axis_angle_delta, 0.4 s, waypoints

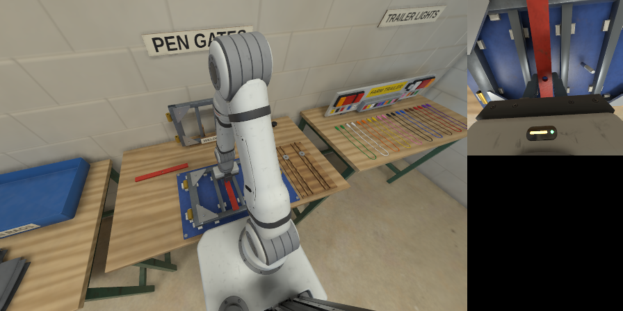R 385 35 79, 0 0 -100, 1 -100 0, 28. Base. Camera -4 126 776, 60 -20 -78, -31 -95 0

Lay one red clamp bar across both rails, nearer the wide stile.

position: 0.0 0.0 -1.1; gripper: 0.1
base: 0.0 0.0 0.0
